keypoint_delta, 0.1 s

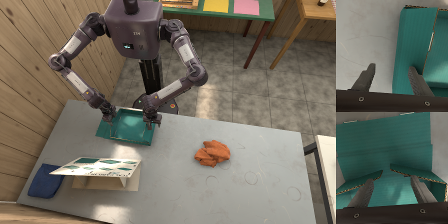R -418 1161 569, 0 100 1, 22 -1 98, 69. L -124 1114 505, 0 100 0, -99 0 17, 61. Base. Camera 1231, -2 88 47, 100 3 0

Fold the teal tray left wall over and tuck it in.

R501507500501500495504500503 L490508501495499501504500499 B500500500
